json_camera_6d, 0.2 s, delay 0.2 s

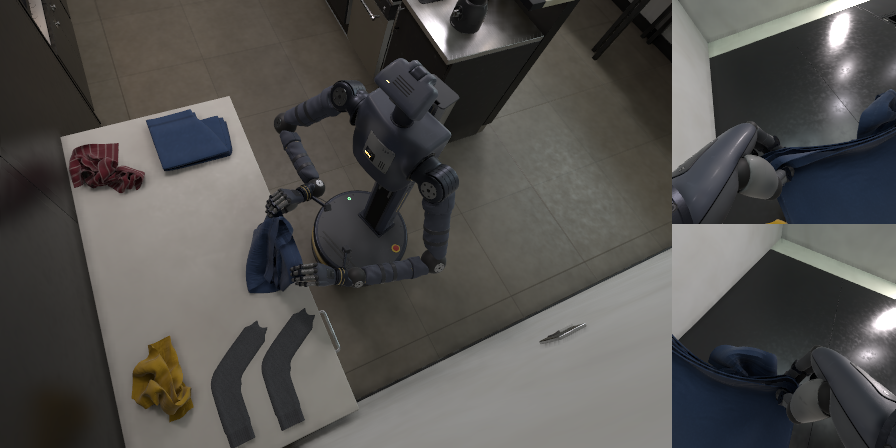R -224 -27 1420, -72 69 -10, -16 -30 -94, 0, tips 15 46 121, 16 61 125, 4 57 125, -13 54 122, -27 56 109. L -139 162 1343, -99 9 14, 16 31 94, 0, tips 17 -44 122, 21 -59 126, 4 -58 125, -13 -53 122, -27 -54 109. Base. Camera 2252, 11 -41 -90
{"right": {"position": [-0.224, -0.027, 1.420], "rotation": [0.675, 0.663, -0.325, -0.157, -0.301, -0.941], "gripper": 0.000, "thumb": [0.015, 0.046, 0.121], "index": [0.016, 0.061, 0.125], "middle": [0.004, 0.057, 0.125], "ring": [-0.013, 0.054, 0.122], "little": [-0.027, 0.056, 0.109]}, "left": {"position": [-0.139, 0.162, 1.343], "rotation": [-0.045, -0.947, 0.317, 0.163, 0.307, 0.938], "gripper": 0.000, "thumb": [0.017, -0.044, 0.122], "index": [0.021, -0.059, 0.126], "middle": [0.004, -0.058, 0.125], "ring": [-0.013, -0.053, 0.122], "little": [-0.027, -0.054, 0.109]}, "base": [0.000, 0.000, 0.000]}

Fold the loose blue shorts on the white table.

{"right": {"position": [-0.247, -0.044, 1.363], "rotation": [0.671, 0.656, -0.345, -0.219, -0.269, -0.938], "gripper": 0.000, "thumb": [0.021, 0.077, 0.102], "index": [0.019, 0.036, 0.115], "middle": [0.005, 0.046, 0.119], "ring": [-0.013, 0.054, 0.122], "little": [-0.027, 0.056, 0.109]}, "left": {"position": [-0.162, 0.146, 1.285], "rotation": [-0.056, -0.955, 0.292, 0.221, 0.273, 0.936], "gripper": 0.000, "thumb": [0.021, -0.078, 0.101], "index": [0.019, -0.033, 0.113], "middle": [0.005, -0.047, 0.119], "ring": [-0.013, -0.052, 0.122], "little": [-0.027, -0.054, 0.109]}, "base": [0.000, 0.000, 0.000]}
